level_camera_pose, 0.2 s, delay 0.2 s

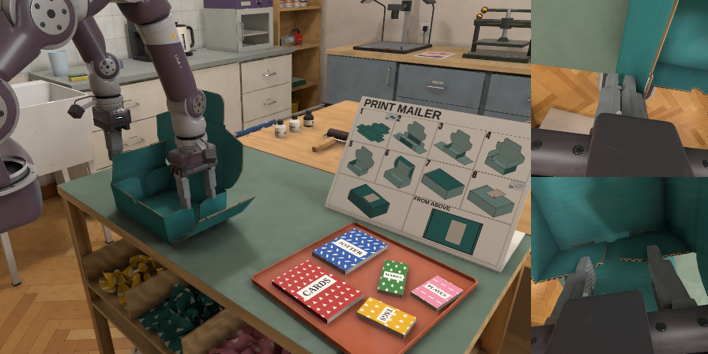R -163 438 866, 2 100 2, 73 -3 68, 58. L -385 381 994, -2 100 -2, 70 0 -71, 6. Base. Camera 524, -1 41 91, 100 2 0
R459610467502600502573497568058 L404595499498600498570500429006 B500500500

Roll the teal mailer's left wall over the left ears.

R460611466501600501573498568059 L408605495484597484570500429046
